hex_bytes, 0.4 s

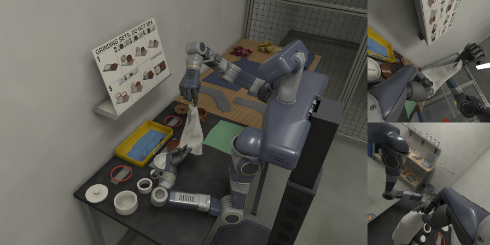R 49 739 1044, 7 96 -25, -30 -22 -93, 0, tips 15 31 124, 18 46 124, 7 44 67, -10 42 60, -21 41 54. L 24 916 956, 83 -34 44, 46 0 -89, 0, tips 14 -40 125, 16 -53 126, 6 -45 63, -10 -43 56, -22 -42 51. Base. Camera 1170, 0 63 78, 100 -1 0

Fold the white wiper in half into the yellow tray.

8017508747A376BA33FFD8008008008008008008008008008008008008008008008757FD7BB8C964185FFFF800800800800800800800800800800800800800800800800800800
